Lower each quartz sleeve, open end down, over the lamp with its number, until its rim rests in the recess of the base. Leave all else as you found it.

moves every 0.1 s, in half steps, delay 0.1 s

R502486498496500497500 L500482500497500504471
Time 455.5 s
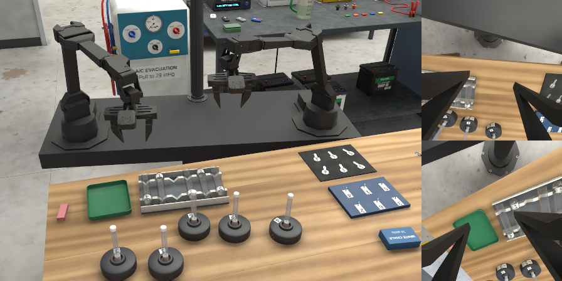C533 R441680516499600501599501511066 L514669550501600501599499511066

L498484498497504506500
L495484493499508506500
L495490485501522508500
L495498473502538511500
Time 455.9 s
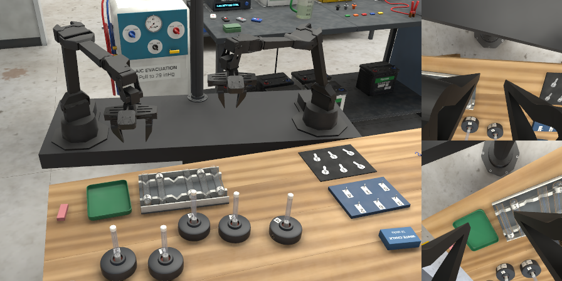C533 R441680516499600501599501511066 L513669550501600501600499508037

L497508461506556513500
L497516449507572518500
L496520444509582520500
L496522442506588523500
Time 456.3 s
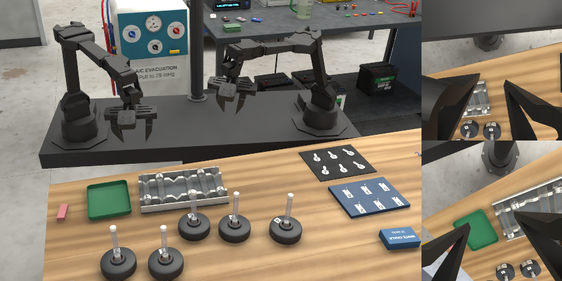C533 R441680516499600501599501511066 L513673545497600506596505473037

L496522444505590527500
L494522446502592531500
L494522446500590533500
L494522446496590534500
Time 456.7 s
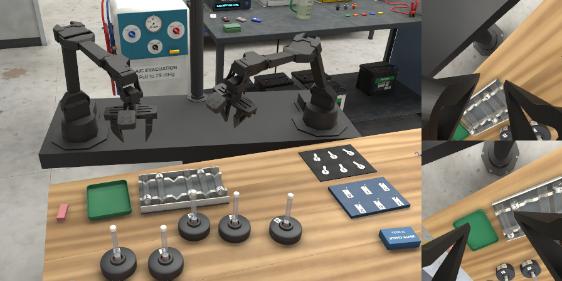C533 R441680516499600501599501511066 L513679536490598515567518428037

L492520446493588537500
L492518446491588539500
L492518444488586543500
L492516444484584544500
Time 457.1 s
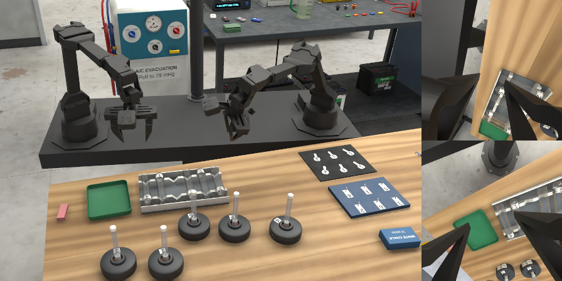C533 R441680516499600501599501511066 L512685528481596522516525404037

L492516444482582545500
L492516444477582547500
L492516444473582546500
L492516442471580548500
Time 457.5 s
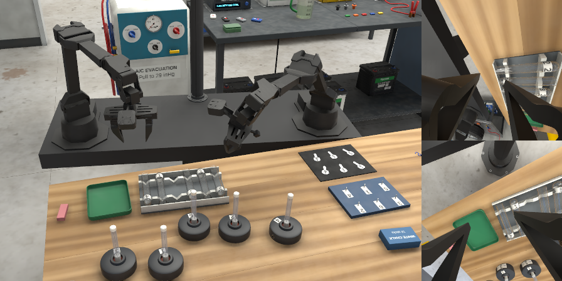C533 R441680516499600501599501511066 L512690520470592526463514408037

L492516442467578549500
L494516444465576548500
L494514444460572550500
L494512444458570549500
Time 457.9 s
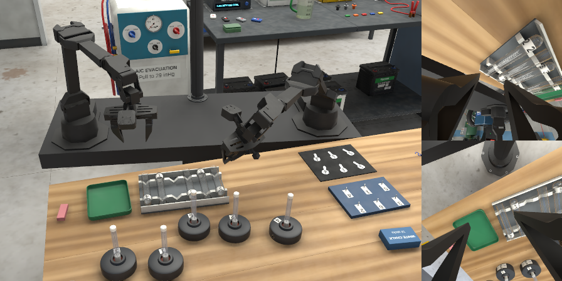C533 R441680516499600501599501511066 L511696512460587528425485436037

L495508448459564545500
L496504455462554540500
L496498465470540531500
L494492475478526522500
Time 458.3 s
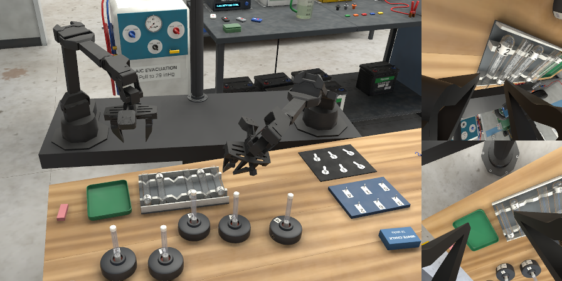C533 R441680516499600501599501511066 L511701505450582527414457473037

L493486482485514516500
hold
hold
hold
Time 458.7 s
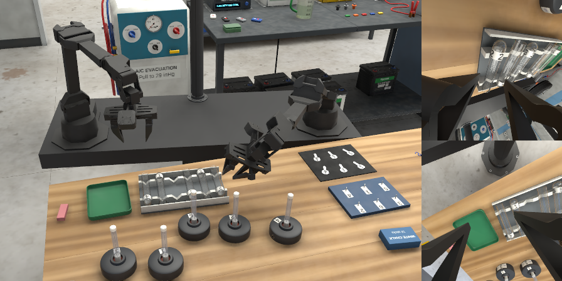C533 R441680516499600501599501511066 L511702503447580527415450483037

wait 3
L494488497
L490498500497500504500
L483512503498498502500
L474520507
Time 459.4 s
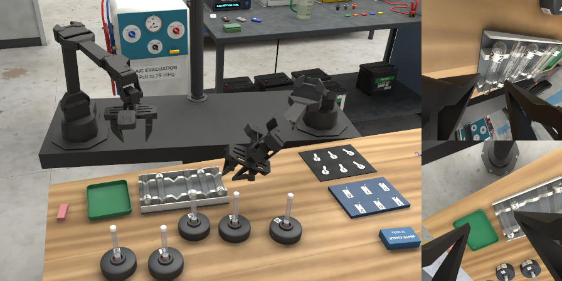C533 R441680516499600501599501511066 L510703503446580526416449483037

L466530510
L461534513
L463532516
L467526514
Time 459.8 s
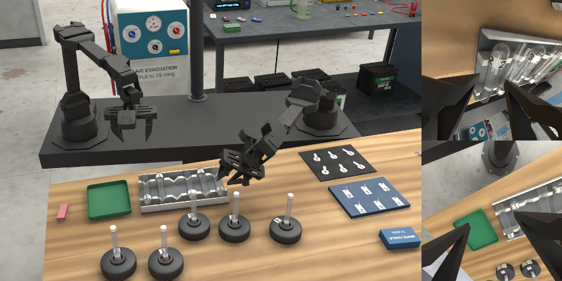C533 R441680516499600501599501511066 L505710504446580526416449483037

L474518509
L482508507
L489500502
hold
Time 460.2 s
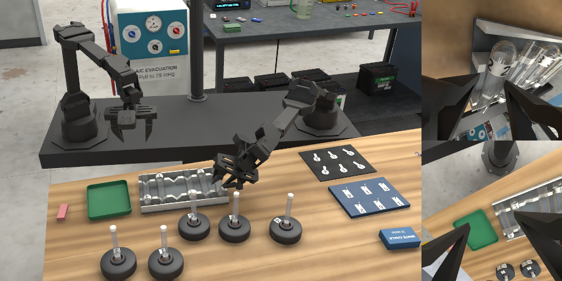C533 R441680516499600501599501511066 L503714506447580526415449483037

L494490499
L494490499499500504480
L494488499
hold
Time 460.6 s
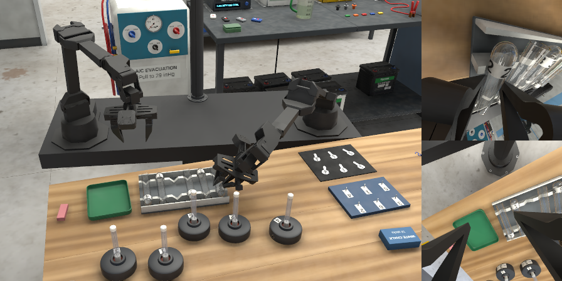C533 R441680516499600501599501511066 L502714506446580526416449483022

L496488499498500502491
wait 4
L498464498495500503500
L501442496493500505500
L509426496491500504500
L518408491489498502500
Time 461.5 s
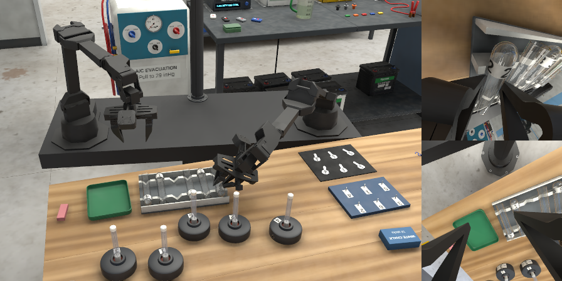C533 R441680516499600501599501511066 L503714506446580527416449483022

L522392480480494500500
L525382464468490496500
L523376443449486491500
L520372424431484487500
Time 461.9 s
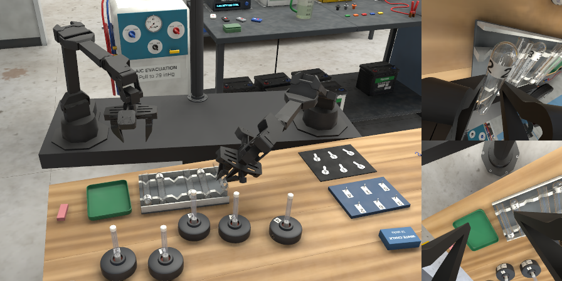C533 R441680516499600501599501511066 L506705504449584519414451485022

L517364409418482483500
L512356403408484481500
L508346400404486482500
L508334400399488484500
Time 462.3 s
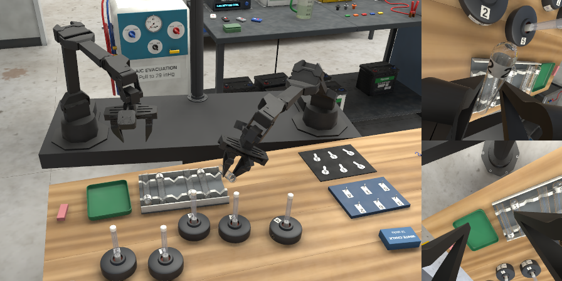C533 R441680516499600501599501511066 L509694491458589485410456493022

L510322402397492483500
L513322407400496482500
L514340413402500478500
L513360417407504473500
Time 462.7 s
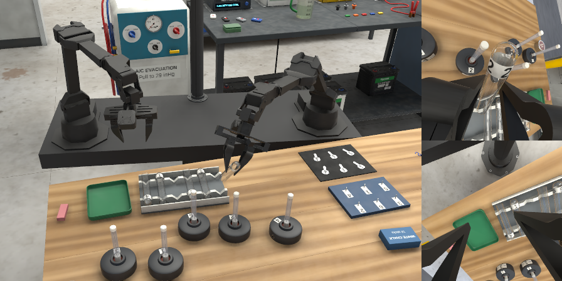C533 R441680516499600501599501511066 L511677475470575441405469508022

L515380428418508473500
L515404442432508473500
L511432459451508479500
L511452472466504486500
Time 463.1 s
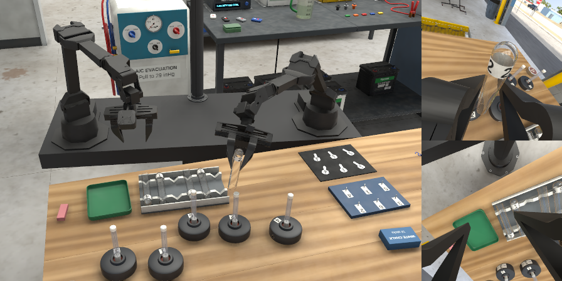C533 R441680516499600501599501511066 L513663462477546414403491521022

L509468483
hold
hold
hold
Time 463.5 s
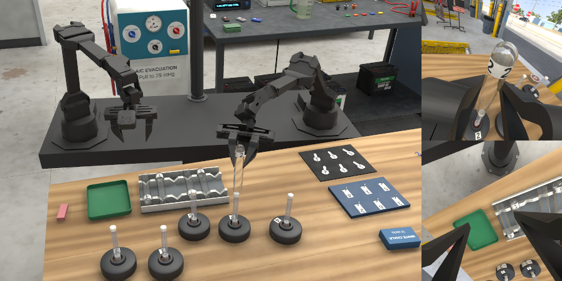C533 R441680516499600501599501511066 L514659459479536409403500523022

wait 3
L502470502493502503500
L501460506
L500452510491502504500
L500446512
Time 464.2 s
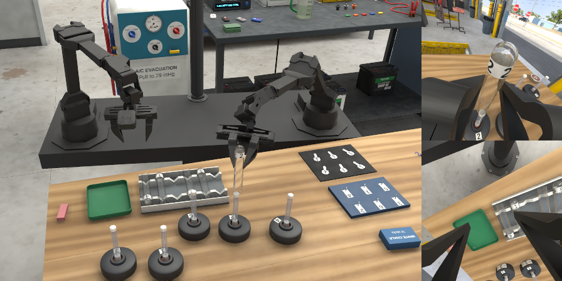C533 R441680516499600501599501511066 L513660459478536409403501523022

L499448514
L497452514
L496464511
L496480509491502506500
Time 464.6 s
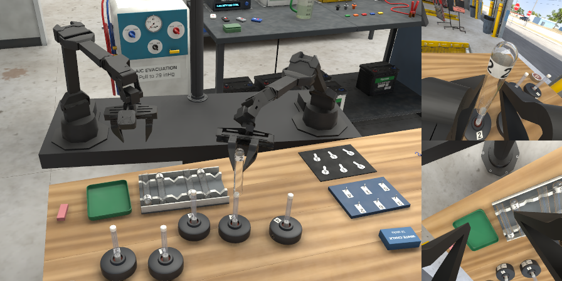C533 R441680516499600501599501511066 L513662459479537409403501523022

L497510506493502503500
L495534503496502501500
L495542503498504500500
L495548503
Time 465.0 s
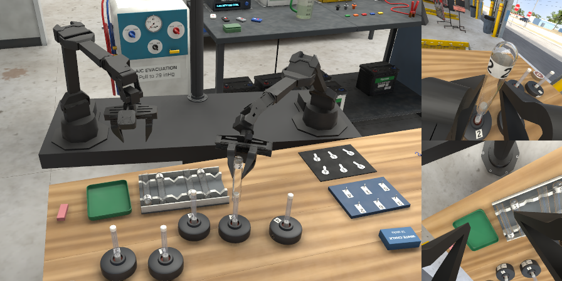C533 R441680516499600501599501511066 L513669459478536409403500523022

L496554501
L496552499
L498546498
L498540498
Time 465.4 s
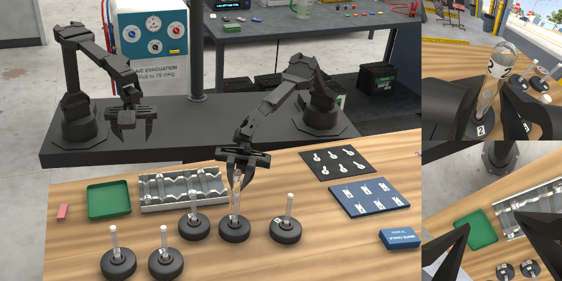C533 R441680516499600501599501511066 L512680460478537410403499524022

L498526500
L500510500
L500496500
hold
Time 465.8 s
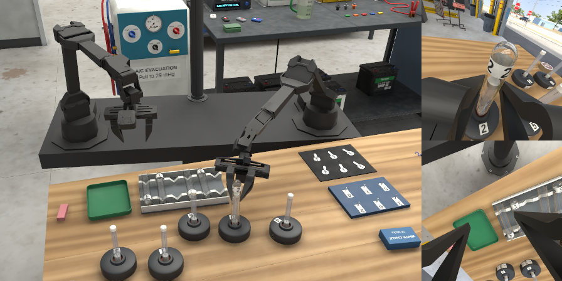C533 R441680516499600501599501511066 L512687460478537410403500524022

L498486500498502502500
hold
hold
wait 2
L498488500
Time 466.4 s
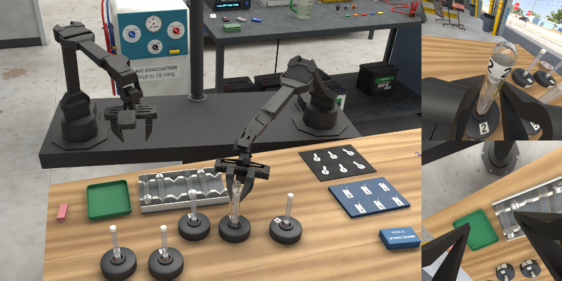C533 R441680516499600501599501511066 L512688460477537410403500525022

L496490501
L496492501
hold
L495492503
L495496503
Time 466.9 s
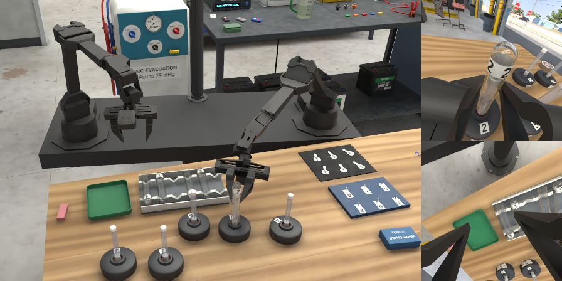C533 R441680516499600501599501511066 L512689460477537410403500524022

L493500503
L493502503
L493500503
hold
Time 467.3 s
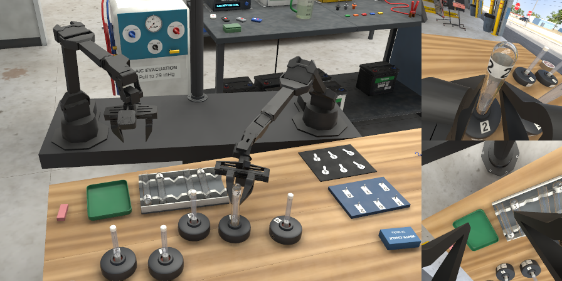C533 R441680516499600501599501511066 L512691460477537410403500524022

hold
hold
hold
R502488498496500497471 L496486501498502500516
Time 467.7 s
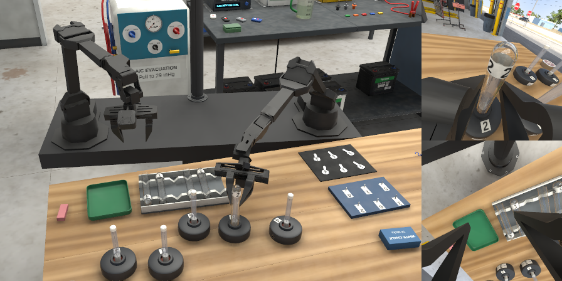C533 R441680516499600501599501511066 L512692460477537410403500524022

L496488501
hold
L496482501
R511488494494500497500 L497458504495500505500
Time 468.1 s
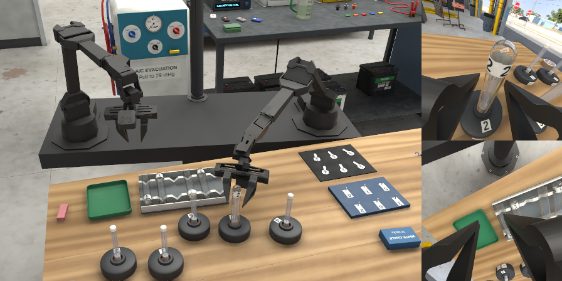C533 R441680516499600501599501511037 L512692460477537410403501525038

R524492490492498497500 L501430508493500507500
R549500489488496498500 L505416519491500506500
R573512489484492499500 L509396530
R601524492480488500500 L514384543
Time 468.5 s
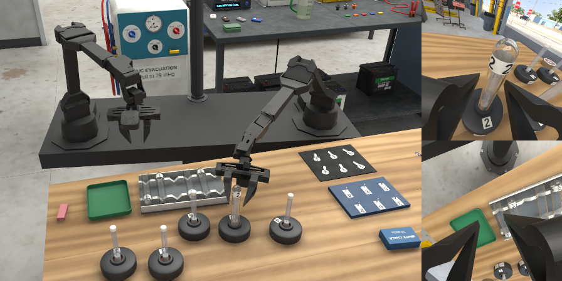C533 R444681515499600498599501512037 L513691461477537410403500524038

R623532494476486500500 L523382551491498504500
R637536495472486497500 L540378548493494503500
R643538494469488494500 L558374539493492503500
R644538492469490492500 L575370524493488503500
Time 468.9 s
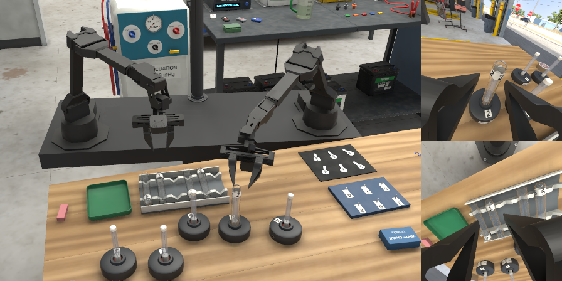C533 R462688514498599487598505518037 L517680468479537409403501523038

R640536491469490490500 L590368508493484505500
R626532490472492489500 L603362492493480507500
R609524493476492487500 L606360485490480508500
R583510493482494489500 L598368485490480508500
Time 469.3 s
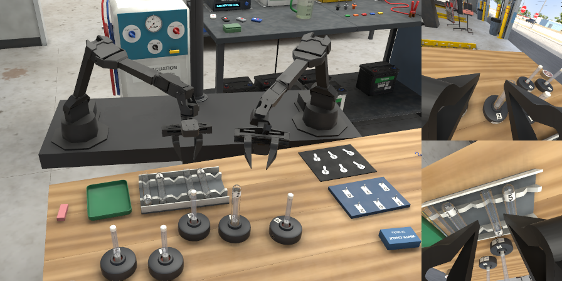C533 R483697514502596473598504522037 L529667469486537408401502516038

R556498492485496491500 L581380490490484510500
R534488492 L558396496490488508500
L536412503
L520426504491496506500
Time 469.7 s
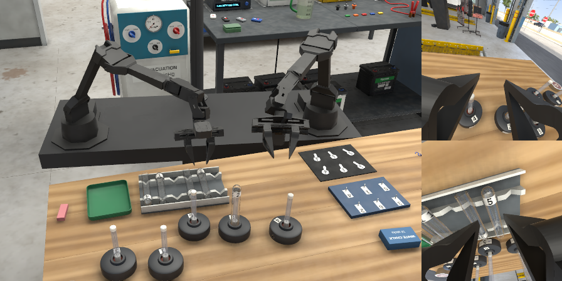C533 R491700513505594467597504524037 L541657467493536407400501508038

hold
hold
hold
L507440505
hold
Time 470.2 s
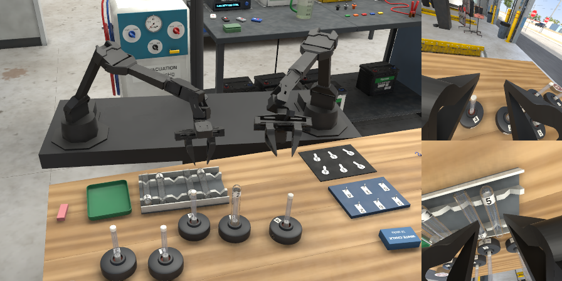C533 R491700513505594467597504524037 L542656467494536407400500507038

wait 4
R505494495499500496500
R503508492500502498500
R504526489
R505544483
R504550476
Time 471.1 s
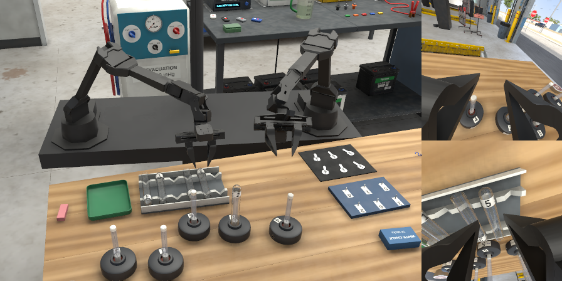C533 R492704513504594467597504523037 L542656467494536407400500507038

R503550474
R502538476
R501524482
R502510488
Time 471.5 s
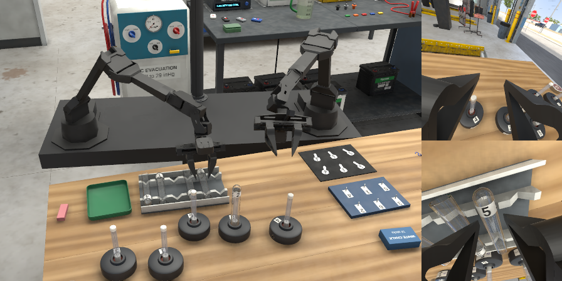C533 R492712510504595468597503523037 L542656467494536407400500507038

hold
hold
hold
R501490494498500498480
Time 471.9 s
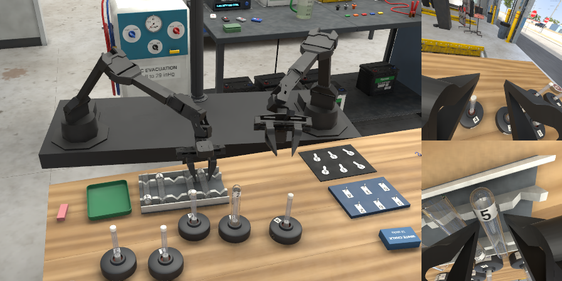C533 R492713509504594468597503523037 L542656467494536407400500507038

hold
hold
R501490494498500498492
hold
